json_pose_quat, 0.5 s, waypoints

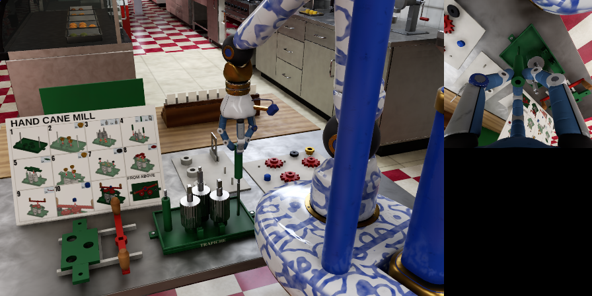R 344 79 227, 0 -2 -100, -4 100 -2, 15, tips 0 -15 146, 14 8 146, -13 7 146. Base. Camera -417 630 689, 75 -49 -44, -55 -83 -1
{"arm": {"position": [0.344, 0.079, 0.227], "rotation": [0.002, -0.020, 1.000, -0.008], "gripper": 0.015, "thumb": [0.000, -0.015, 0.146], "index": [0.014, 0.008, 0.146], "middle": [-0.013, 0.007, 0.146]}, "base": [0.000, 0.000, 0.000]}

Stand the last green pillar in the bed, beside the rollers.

{"arm": {"position": [0.344, 0.079, 0.161], "rotation": [0.002, -0.021, 1.000, -0.013], "gripper": 0.000, "thumb": [0.000, -0.001, 0.138], "index": [-0.003, -0.004, 0.134], "middle": [0.003, -0.005, 0.135]}}
